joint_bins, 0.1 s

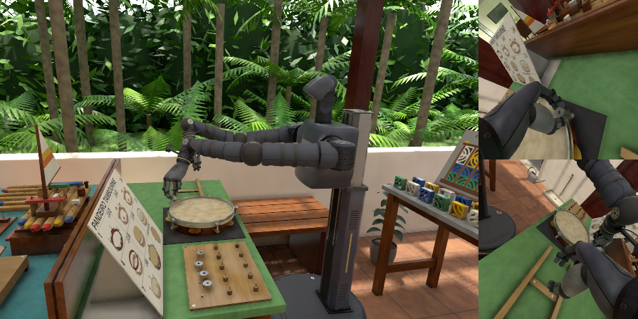R joints 72 33 -47 61 97 -103 -74, 596 -226 128, 0 0 -100, -20 98 0, 38, tips 15 20 124, 24 73 125, 6 73 125, -10 40 66, -22 39 59. L joints 89 -7 -94 39 56 -93 99, 701 33 84, 0 0 -100, -60 -80 0, 16, tips 14 -31 124, 23 -61 125, 6 -64 125, -10 -43 56, -22 -42 51. Torso joints 608. Base. Camera 652 1300 581, -17 -95 -26, -99 17 4

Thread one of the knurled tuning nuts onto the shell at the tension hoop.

128 128 128 128 128 128 128 101 128 128 128 128 128 128 128 128 128 128 128 128 128 128 128 127 128 128 129 128 128 129 2 128 128 128 128 128 128 128 128 128 128 128 128 128 128 128 128 128 128 128
